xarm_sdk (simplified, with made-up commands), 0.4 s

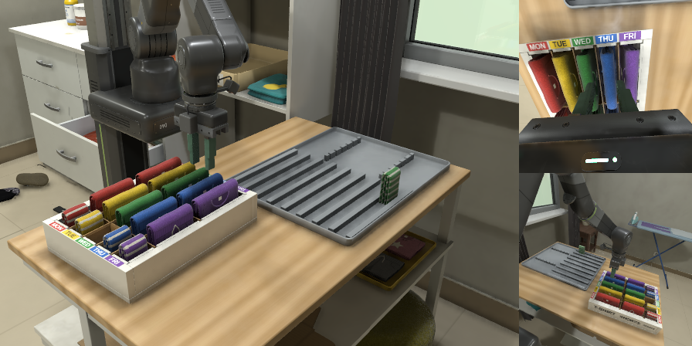R 556 -268 150, 0 -1 -100, 100 5 0, 34. Base. Camera 1324 -944 638, -59 66 -45, 74 67 1
arm.set_servo_cartesian([556.0, -267.6, 149.7, -179.8, 0.4, 92.7])
arm.set_gripper_position(265)
base.move(0.0, 0.0, 0.0)

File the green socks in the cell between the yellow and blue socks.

arm.set_servo_cartesian([617.9, -185.6, 148.9, -180.0, 0.0, 92.0])
base.move(0.0, -0.1, 0.0)
